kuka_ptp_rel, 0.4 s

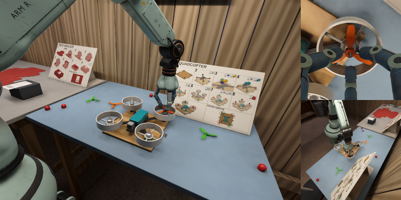R joints 30 32 90 5 49 56, 453 -276 96, 0 -3 -100, 2 -100 3, 27, tips 0 -22 147, 19 11 147, -19 11 147. Torso joints 218. Base. Camera -109 -419 406, 83 33 -45, 40 -92 7

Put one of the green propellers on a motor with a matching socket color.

PTP_REL {A1 3.86, A2 4.45, A3 -10.04, A4 0.72, A5 5.95, A6 -6.23}
GRIP(28.2)
SET_index({index_x -1.0, index_y -1.1, index_z -0.1})
SET_middle({middle_x 1.0, middle_y -0.3, middle_z -0.1})
